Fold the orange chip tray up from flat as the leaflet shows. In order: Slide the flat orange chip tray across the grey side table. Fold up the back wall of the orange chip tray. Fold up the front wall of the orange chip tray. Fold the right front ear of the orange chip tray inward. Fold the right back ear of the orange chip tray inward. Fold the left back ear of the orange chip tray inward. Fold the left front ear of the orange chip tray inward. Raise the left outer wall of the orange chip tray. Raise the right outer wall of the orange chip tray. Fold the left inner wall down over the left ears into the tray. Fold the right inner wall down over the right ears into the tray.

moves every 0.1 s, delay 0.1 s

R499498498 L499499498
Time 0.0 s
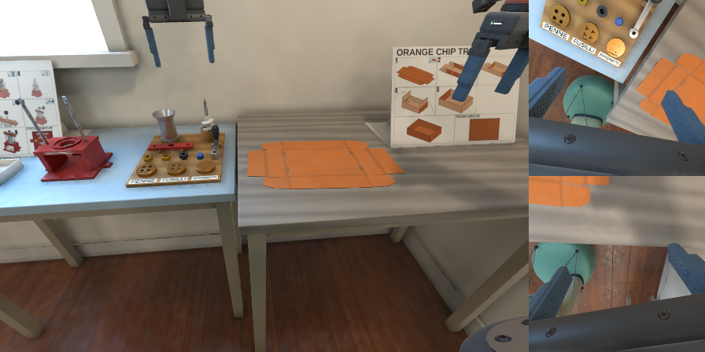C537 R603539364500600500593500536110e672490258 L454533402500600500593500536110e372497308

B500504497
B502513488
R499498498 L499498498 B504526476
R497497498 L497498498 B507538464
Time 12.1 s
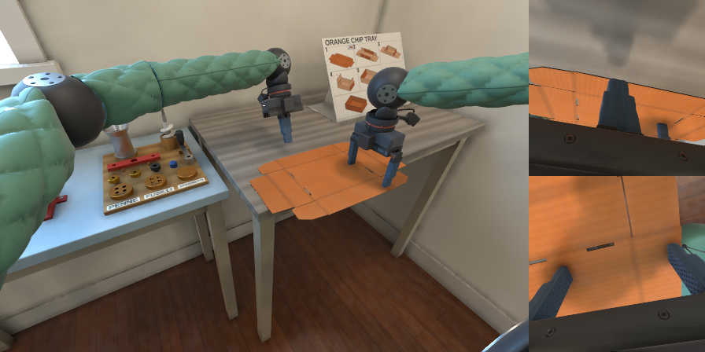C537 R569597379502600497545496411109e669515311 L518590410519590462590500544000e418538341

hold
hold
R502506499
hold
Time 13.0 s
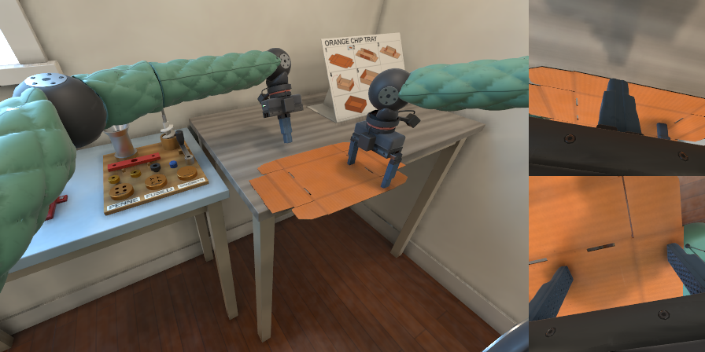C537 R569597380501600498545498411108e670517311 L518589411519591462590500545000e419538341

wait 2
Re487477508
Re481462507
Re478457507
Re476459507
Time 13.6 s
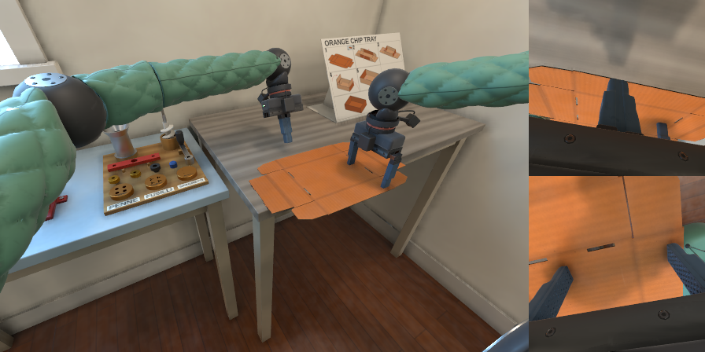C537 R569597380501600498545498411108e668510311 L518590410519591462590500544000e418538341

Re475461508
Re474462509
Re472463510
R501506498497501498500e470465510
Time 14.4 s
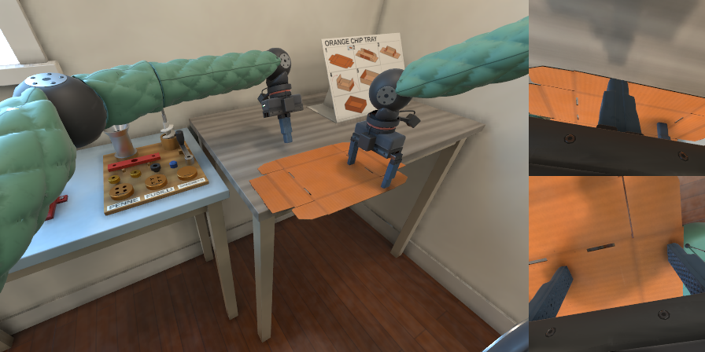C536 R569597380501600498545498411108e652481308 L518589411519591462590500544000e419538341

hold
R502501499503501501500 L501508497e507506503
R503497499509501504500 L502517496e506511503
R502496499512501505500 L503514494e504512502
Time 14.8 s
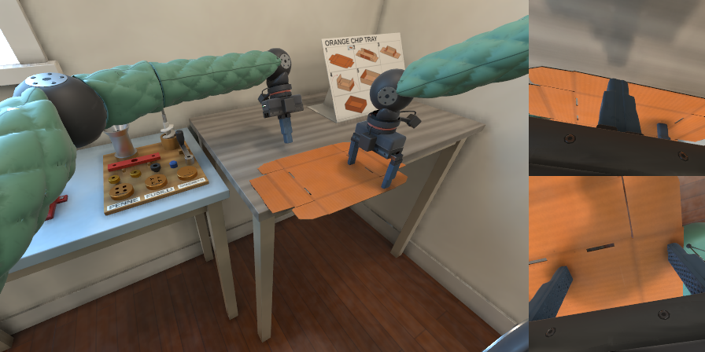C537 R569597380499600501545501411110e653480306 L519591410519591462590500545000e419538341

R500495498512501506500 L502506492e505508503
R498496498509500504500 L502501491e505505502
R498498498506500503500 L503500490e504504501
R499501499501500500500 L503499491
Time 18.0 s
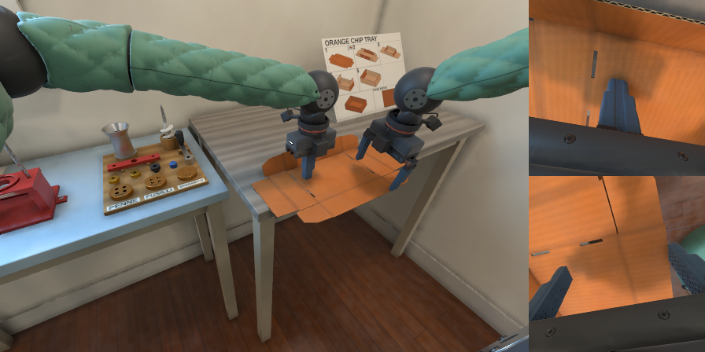C537 R572593375492598517543519412110e658478290 L528597376501600500590499545000e411515334

hold
hold
hold
hold
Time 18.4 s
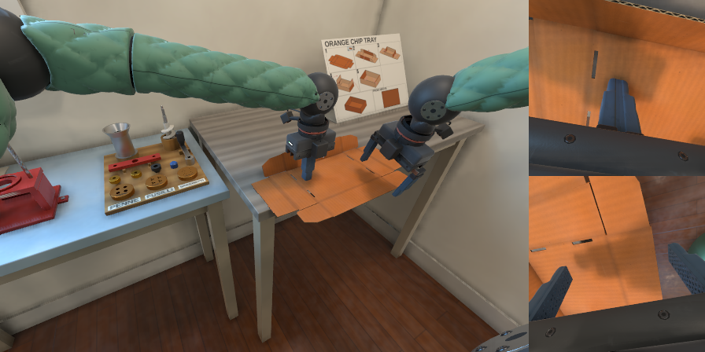C536 R573593373488596524543526413110e660478285 L528598377501600500590500545000e412516335

hold
R503506502505497502500
R504512506510495505500
R501511508508496504500
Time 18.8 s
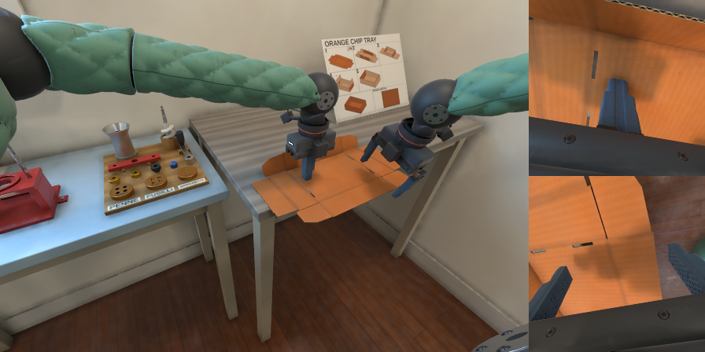C536 R574595374486595528544531416110e661479284 L528597377500600500589500545000e412516335

R496503509504498502500
R495495507
R497488503501500500500
R499483500
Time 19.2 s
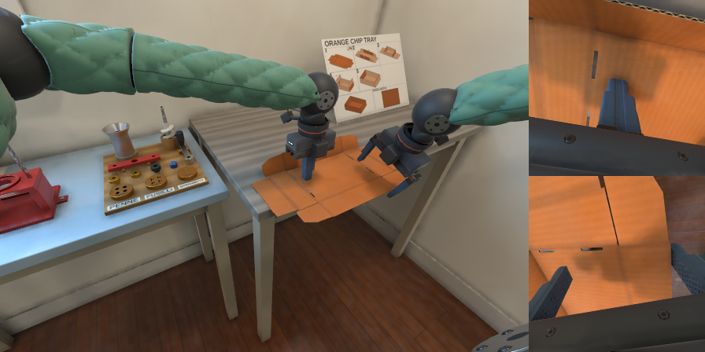C536 R573596377482593532546537419110e663483285 L528597377500600500590500545000e412515334

R498482501
R497483503
R496483505
R494484508498500499500
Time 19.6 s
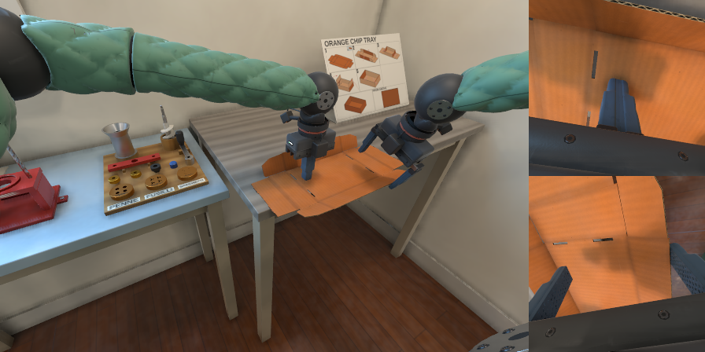C536 R572590378482593533546537419110e663482282 L528597377500600500589500545000e412515335

R492486511497500498500
R489491516495500498500
R487495520494501498500e489502537
R486501523494501497500
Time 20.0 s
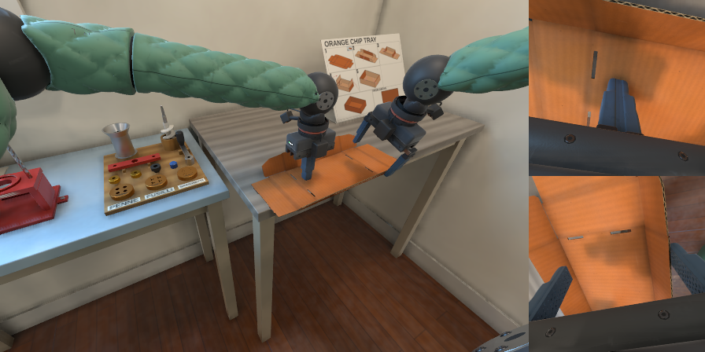C536 R569585384485595527547531417110e661482288 L528597377500600500589500545000e412516335

R486505524495500497500
R487509522496500498500
R491508516496500498500
R497496504497500498500
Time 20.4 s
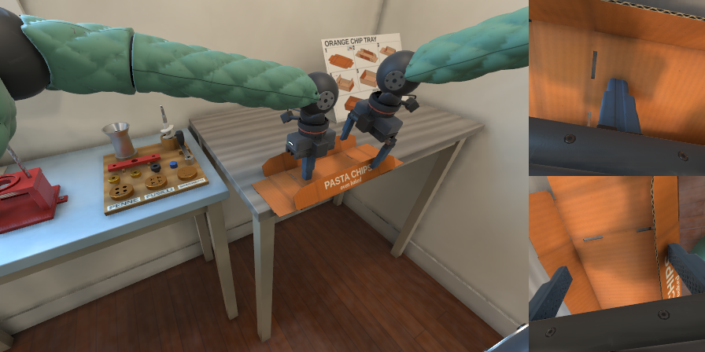C536 R564588393489598519547522415110e655481303 L528597377501600500589499545000e412515334

R504482493497500499460
R515476482495500502460
R524480474491499505460
R530488472489499507500e532529472
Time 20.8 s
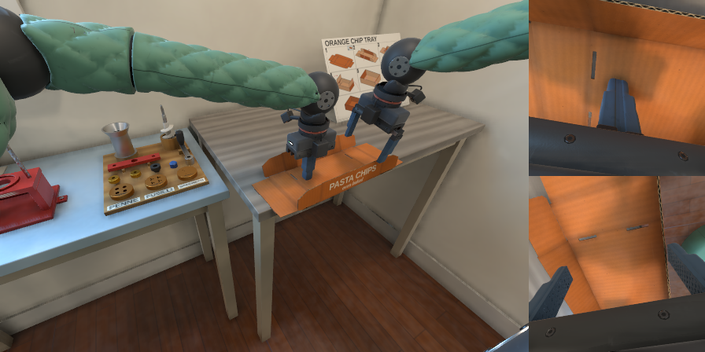C537 R568582389489599512548516413098e657482301 L528597377501600500589499545000e412515334

R534496472489499507460e528528473
R535501474489499507460e523524474
R536503475488499507460e519520476
R535512478488499507470e515519482
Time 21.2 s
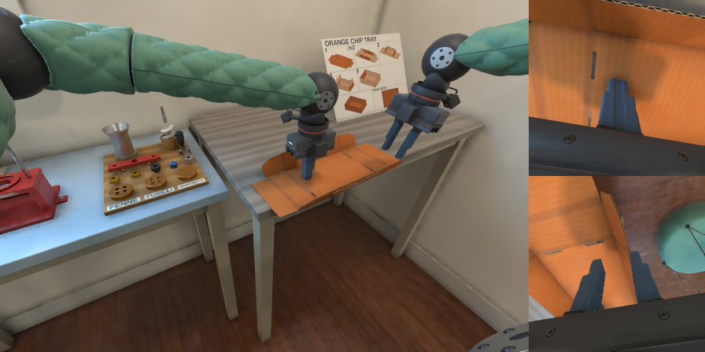C536 R582580378477597496548507412020e668492286 L528597377501600500589499545000e411515334

R530520482490499506500e511518492
R516524491493499504500e507517506
R502522503
R490513518
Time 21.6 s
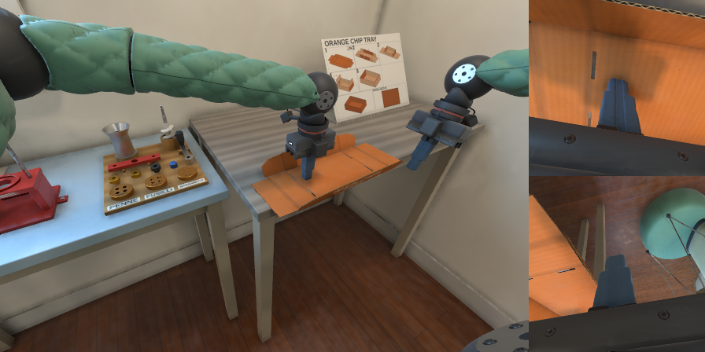C536 R591589374469594484549501413000e673498280 L528597377501600500590499545000e411515335

R483503528
R478499530
R474499527
R469499517e495522536
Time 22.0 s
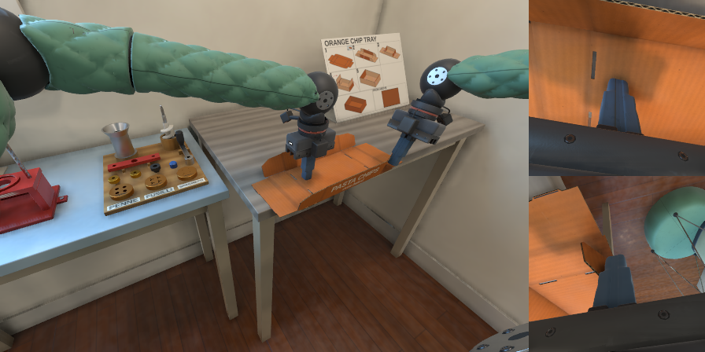C537 R584591385470594483549500413000e674507294 L528597377501600500589499545000e411515334

R465498507e492512531
R466498494
R471498483
R480498477
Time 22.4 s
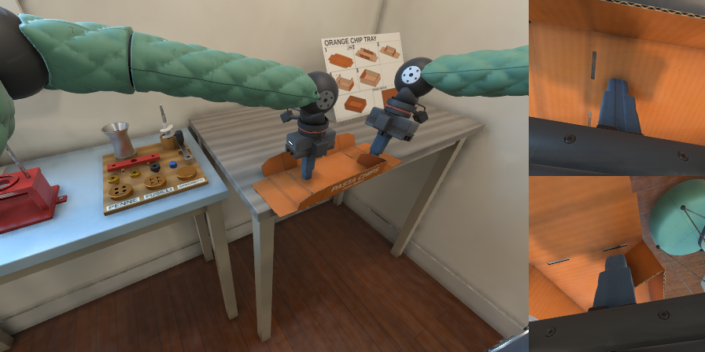C537 R571591386470594483549500413000e671512305 L528597377501600500589499545000e411515334

R489497478
R494491487
R496483500
R494473513
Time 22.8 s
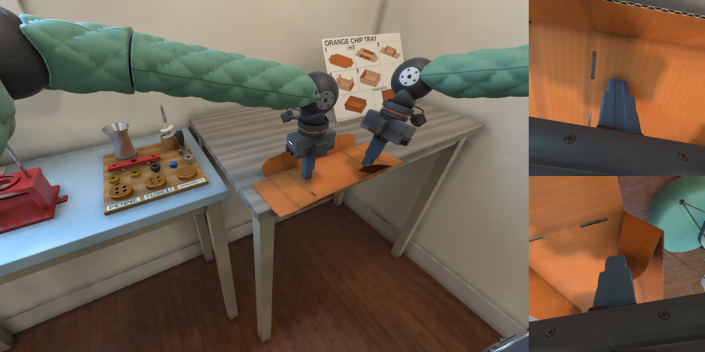C536 R566589380470594484548500413000e671510303 L528597377501600500590499545000e411515334

R492468524
R493476535
R495487542
R498495547
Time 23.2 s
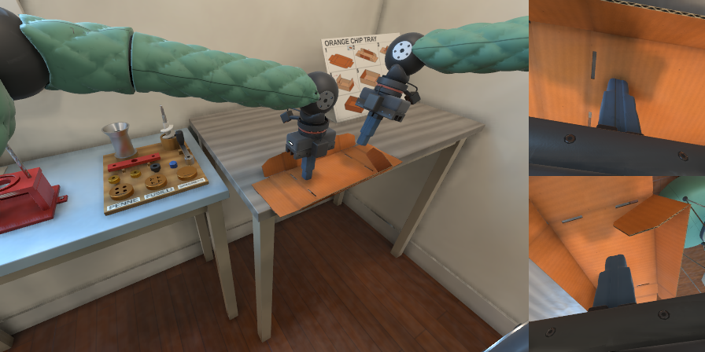C536 R563579392470594483549500413000e666505309 L528597377501600500589499545000e411515334

R500499546
R502502546
R502506547
R500516542
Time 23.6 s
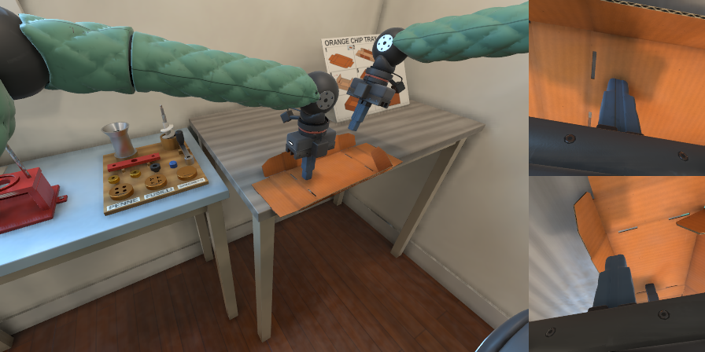C537 R564579412470594483549500413000e656500321 L528597377501600500589499545000e412515334

R498524533
R500525516
R503520498
R510511481e511508493
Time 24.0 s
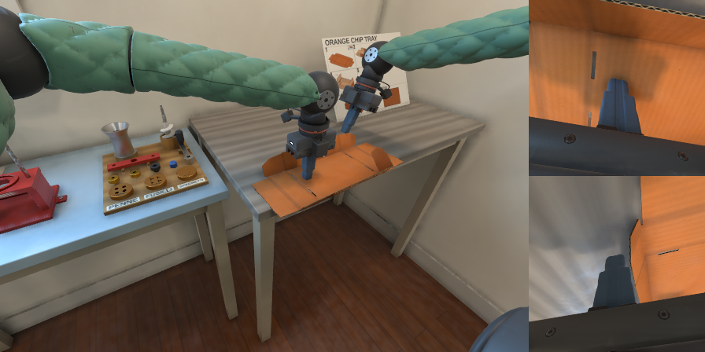C537 R564589423470594483549499413000e648500332 L528597376501600500589499545000e412515333

R515502470
R514498464
R510499463
R500499464
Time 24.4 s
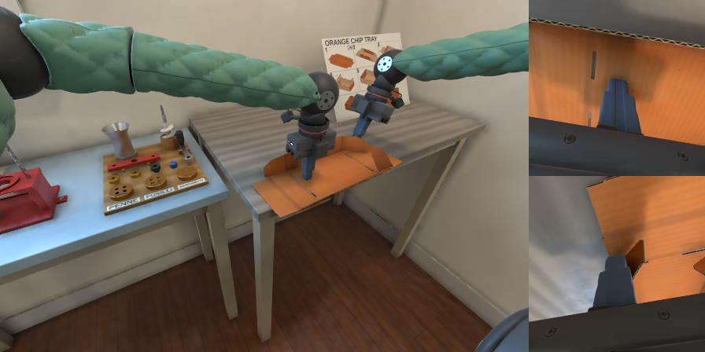C537 R569591411470594484548501412000e657504323 L528597376501600500590499545000e412515334

R489499466
R478498474
R471499483
R471498493
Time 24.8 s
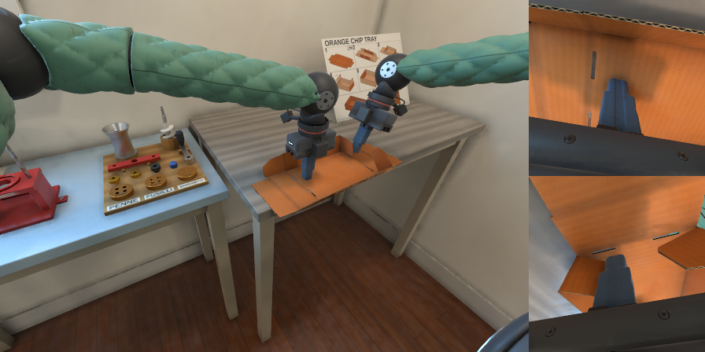C537 R563591399470594484548501412000e662506317 L528597377501600500590499545000e411515334

R476498500
R486499500
R496499495501500499500
R505501483504500495500
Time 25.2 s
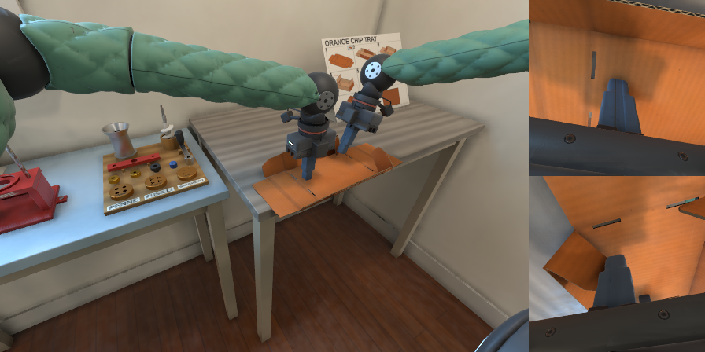C537 R555592399471594483549500413000e657501322 L528597376501600500589499545000e412515334

R510504474506500489500 L500504497
R516508477507500487500 L502489496500497498500
R520512486507500487500 L502473495502495496500
R516514493505500490500 L492460502505496492500
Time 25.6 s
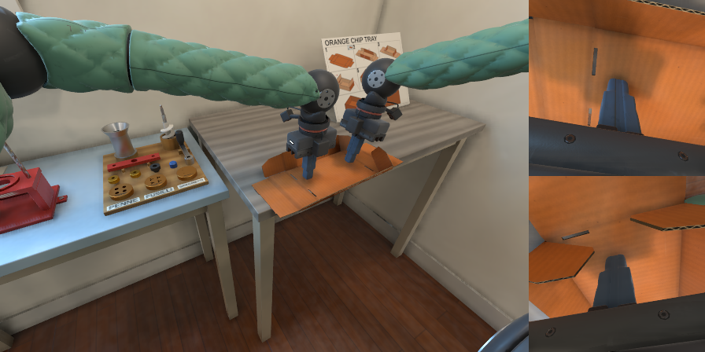C537 R560595390485598492548500413000e656495316 L529595376502600500588498547000e411515333

R508512496503500494500e489490508 L482460507506498489500e464496487
R502508498501500497500 L484475506504500491500e474501492
R502508498
L502499500
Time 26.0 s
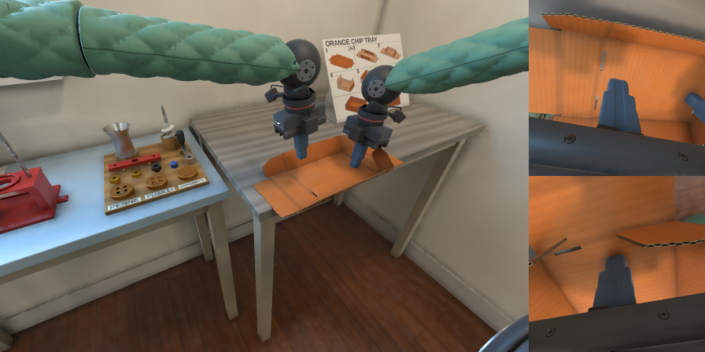C536 R564597390493600497549501413000e654489316 L524582378514599507586484548000e400511329

hold
hold
hold
L482495506503498494500
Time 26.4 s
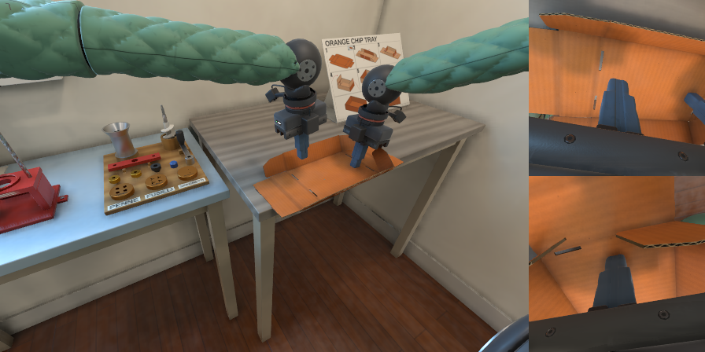C536 R564597390492600497549501413000e654489315 L524582378514599507586484548000e400511329

L465492514507496489500
L453495520507497488500
L455502520505499490500e454523485
L466512518503500495500
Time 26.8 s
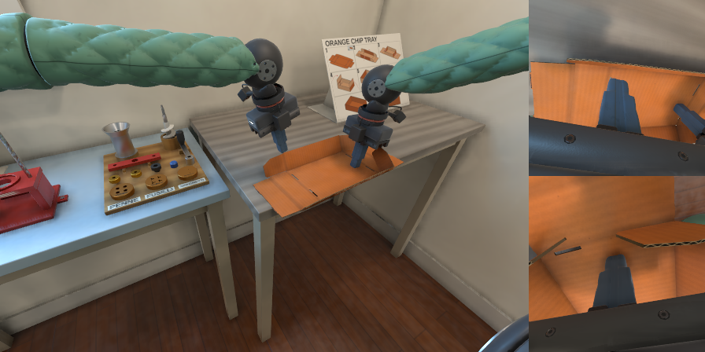C536 R564597390493600497549501413000e654489316 L510580385527595516581469549000e384515324

L477519514
L491521504
L501520494
L510512481
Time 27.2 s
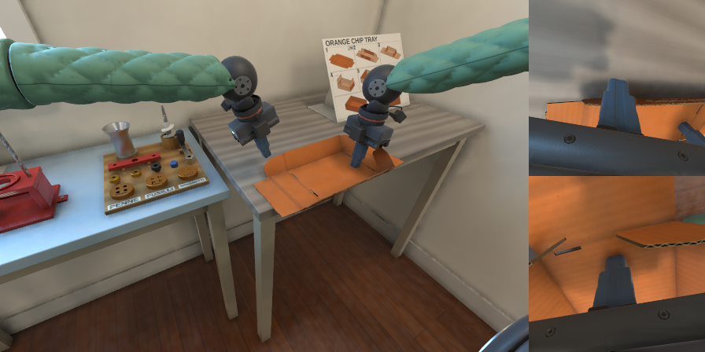C537 R564597390492600497549501413000e655489315 L502589389530594517580466549000e375522321

L517503471e506497503
L523498468e511492504
L527499471e516493507
L531499481e524498512
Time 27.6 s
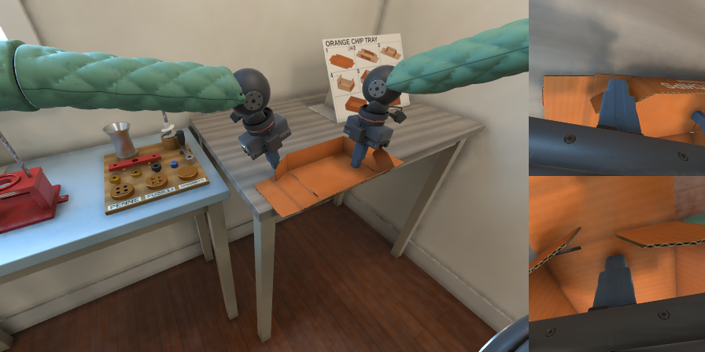C536 R564597390492600497549501413000e654489315 L510591378529594518580466549000e378521322

L533498492e527500514
L532498505e528504515
L528499515e528507515
R501508498 L519499521e521509512
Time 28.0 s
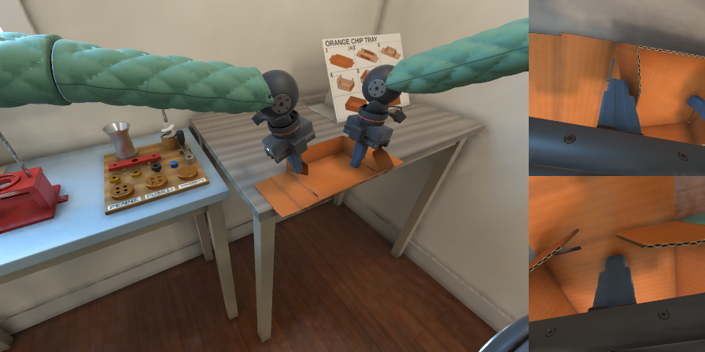C536 R564597390492600497549501413000e654489315 L524591377529594517580466549000e388519327

L510497520e515508509
L504491510e508503504
L503483498e504496500
L505474485e502489497
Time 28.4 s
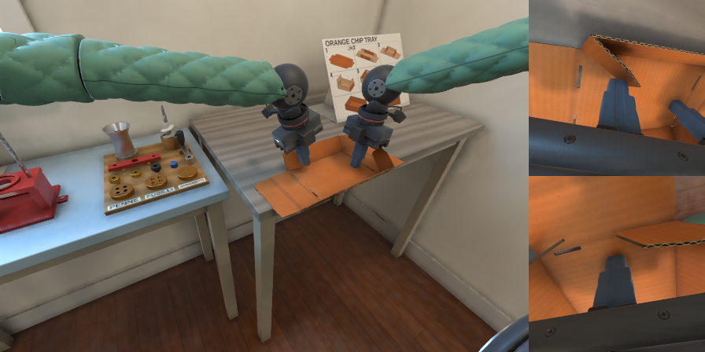C537 R564597390492600496549501413000e654489315 L528589383529594517580466549000e395520330

L508467474e502483495
L507475464e500483494
L505487456e497487494
L503495453e495490494
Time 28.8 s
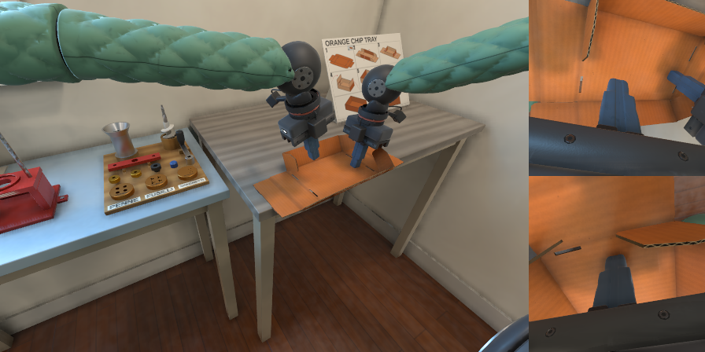C536 R564597390492600497549501413000e654489315 L531578371529594518580466549000e395512328

L501499452e495492495
L500503451e496494496
L500507452e497495497
L501516457e501499500
